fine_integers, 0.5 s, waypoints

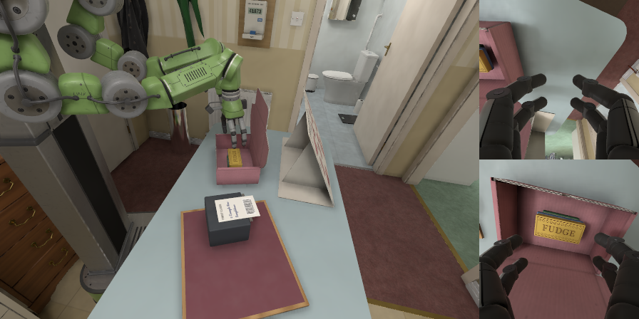R 502 -1 136, 10 0 -100, -24 97 -3, 95, tips 18 -56 147, 18 55 146, -18 57 147, -18 -55 146. L 500 221 139, 26 0 -97, 0 100 0, 34, tips 18 25 146, 18 -25 146, -18 -25 147, -18 25 147. Base. Camera 428 -687 553, 12 79 -61, 99 -10 6
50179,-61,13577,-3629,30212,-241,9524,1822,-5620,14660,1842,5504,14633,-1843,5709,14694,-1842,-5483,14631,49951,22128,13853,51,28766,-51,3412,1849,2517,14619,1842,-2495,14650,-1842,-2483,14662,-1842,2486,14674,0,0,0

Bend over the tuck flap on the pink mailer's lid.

49355,-62,23828,-10814,26269,-1790,6194,1823,-4403,14666,1842,3148,14633,-1842,3515,14670,-1842,-3124,14631,48374,15279,11591,-132,27131,80,3183,1849,2405,14619,1842,-2389,14650,-1842,-2378,14662,-1842,2380,14674,7,-6,-1
